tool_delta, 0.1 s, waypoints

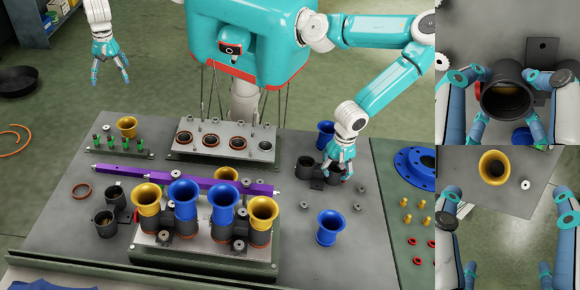R -349 696 1073, -1 100 0, -82 0 58, 126, tips 0 -73 123, 72 0 123, 0 72 123, -72 0 123. L 368 870 804, 1 100 1, -86 1 -51, 49, tips 0 31 122, 32 0 122, 0 -31 122, -30 0 122. Base. Camera 916, 0 69 72, 100 0 0

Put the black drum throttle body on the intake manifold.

R500500500500500501500t500500500i500500500m500500500r500500500 L499501490499499500485t500464478i452500465m500547464r547500464 B499500500
